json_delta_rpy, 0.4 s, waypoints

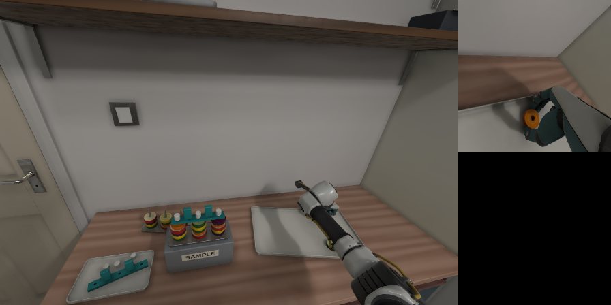R 404 -725 19, 0 0 -100, 19 -98 0, 36, tips 15 21 125, 24 71 126, 7 72 126, -10 40 66, -22 39 60. Base. Camera 110 -54 622, 76 -48 -44, -52 -86 4

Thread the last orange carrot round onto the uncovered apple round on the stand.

{"arm": {"position": {"x": 3.5, "y": 4.7, "z": 23.4}, "rotation": {"roll": 0.1, "pitch": 0.0, "yaw": 0.0}, "grip": 0.20, "thumb": {"thumb_x": 0.9, "thumb_y": 11.3, "thumb_z": -2.7}, "index": {"index_x": -0.8, "index_y": -4.4, "index_z": -0.9}, "middle": {"middle_x": -0.5, "middle_y": -4.2, "middle_z": -1.7}, "ring": {"ring_x": 0.0, "ring_y": 0.0, "ring_z": -2.5}, "little": {"little_x": 1.0, "little_y": 0.0, "little_z": -2.0}}, "base": {"forward": -0.1, "left": -0.2, "turn_left": 0.0}}
